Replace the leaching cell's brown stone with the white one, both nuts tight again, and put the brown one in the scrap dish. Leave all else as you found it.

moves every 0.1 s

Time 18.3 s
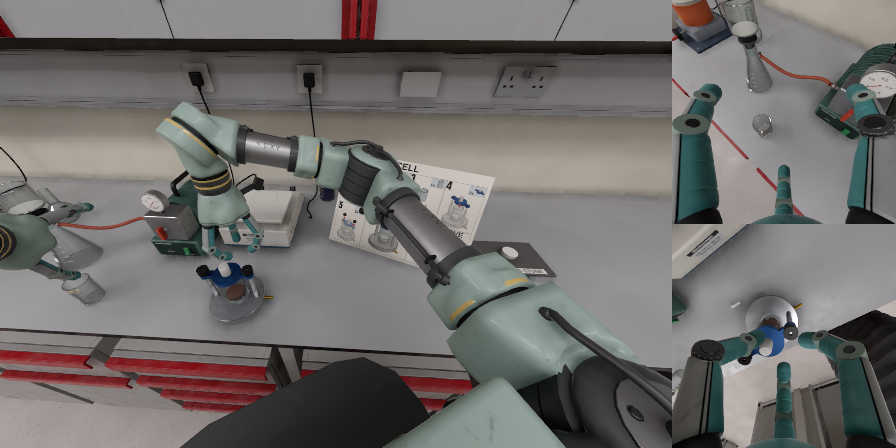C540 R448588337500600500544500410041t500468646i524514646m476513646e517546339 L360576332451558566552459575142t500582647i571459647m429459647e360550230 E476540

R502499500500501500500t500501500i501500500m500501500
Rt500500501i504502501m497502501
R501499499m494503502
Ri503502501
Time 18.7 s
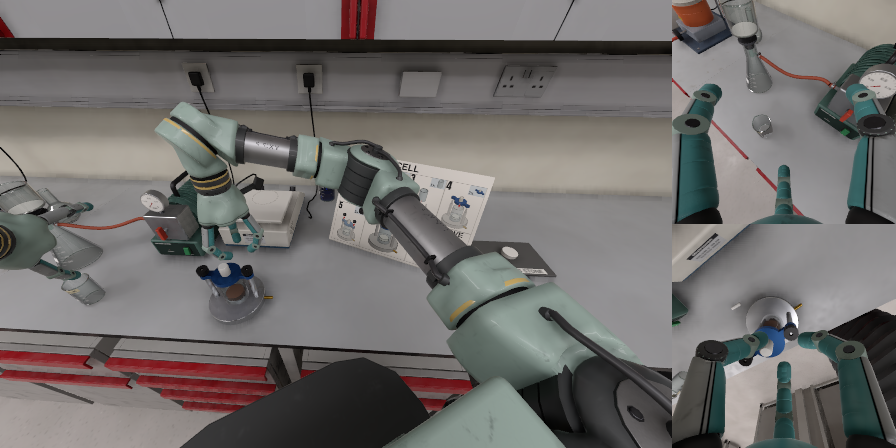C540 R448588337500600500543500410040t500471647i524514646m477514646e516546339 L360576332451558566552459575142t500582647i571459647m429459647e360550230 E476540

R502501498t500501500i498499500m502499500
R503506495t500506498i492496497m508496497
R505515493t500503499i497499499m503498499
R506526490t500507498i492496497m507496497
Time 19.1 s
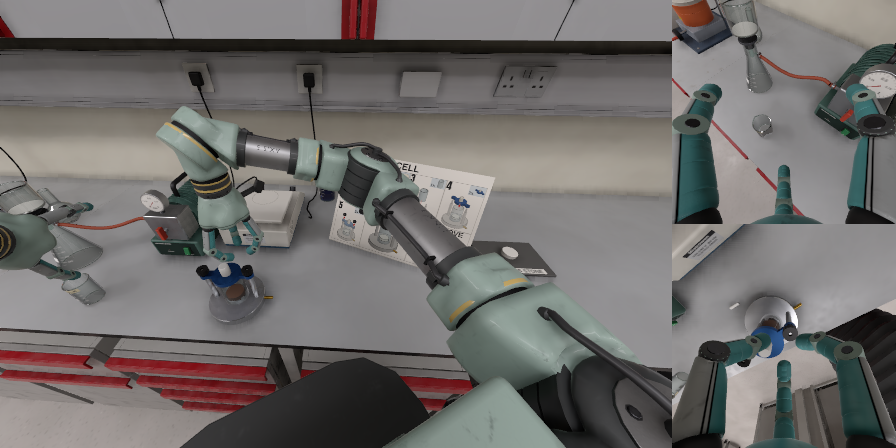C540 R448590336500600500543500410031t500475645i520512645m480511645e517548339 L360576332451558566552459575142t500582647i571459647m429459647e360550230 E476540

R506532490t500498501i503502502m496502502
R504533492i504502502
R503527495
R502519498
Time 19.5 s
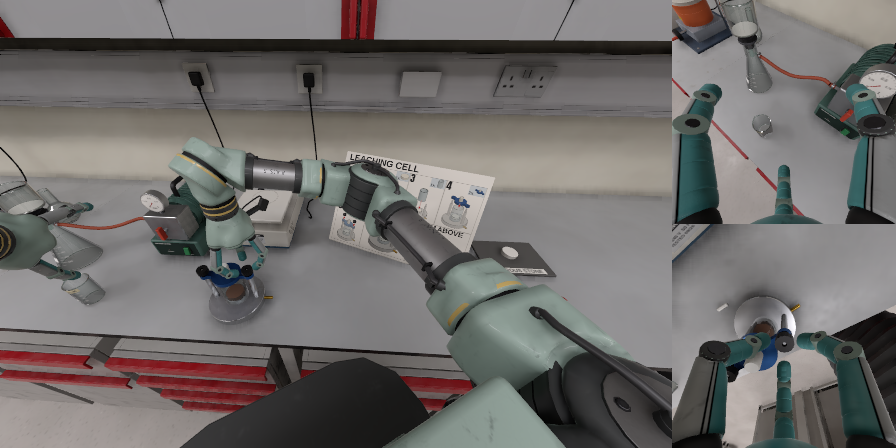C540 R449600334500600500543500410036t500473646i522513646m477513646e518556340 L360576332451558566552459575142t500582647i571459647m429459647e360550230 E476540

R502511499t500504500i496498500m504498500
R502505499
R502502499t500504500m505497500
Rt500504500i496497500m504497500
